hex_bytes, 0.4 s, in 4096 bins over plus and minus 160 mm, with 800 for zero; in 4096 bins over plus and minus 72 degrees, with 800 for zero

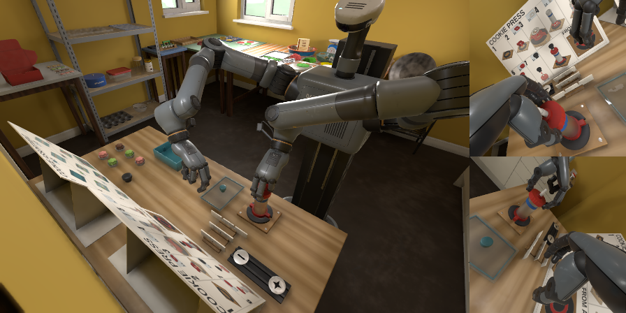R -120 511 517, -14 98 -16, 78 1 -63, 60, tips 17 9 124, 27 85 125, 6 85 124, -13 40 67. L 100 518 495, 0 100 0, 50 0 87, 50, tips 17 -13 124, 26 -79 125, 6 -79 125, -14 -43 56. Base. Camera 647, 1 62 79, 100 -2 0

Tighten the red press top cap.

8008008008008008006018008008008008008008008008008008008007F28018028077FA8E5A247E980D801800800800800800800800800800800800800
